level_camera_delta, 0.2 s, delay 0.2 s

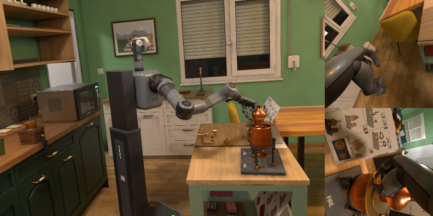R 504 458 1775, 10 87 -49, 98 1 22, 17, tips 17 31 123, 25 64 124, 6 64 124, -13 40 61. L -43 407 2619, 0 100 0, -81 0 -59, 17, tips 17 -23 108, 26 -69 109, 6 -44 75, -13 -40 66. Base. Camera 1464, -2 20 98, 100 8 0

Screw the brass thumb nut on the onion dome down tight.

R503500501496570500485t502516495i499492498m500491497r500501497 L500500500500500500500t500501500i500500500m500500500r500500499 B500500500
